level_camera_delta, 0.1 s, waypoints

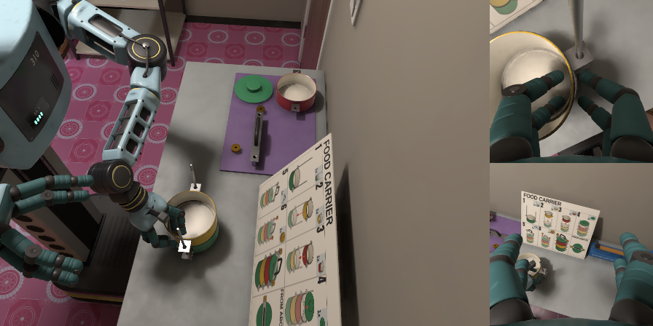R -226 463 202, 89 46 9, 16 -12 -98, 112, tips 19 -66 131, 19 66 131, -19 66 131, -19 -66 131. L -169 828 343, 45 87 -19, -56 11 -82, 17, tips 19 17 130, 19 -16 131, -19 -17 131, -19 16 131. Base. Camera 916, 0 83 55, 100 0 0

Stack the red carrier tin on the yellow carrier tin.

R500500500500500500500 L500499500500500500503t500501500i500498500m500498500r500501500 B500500500
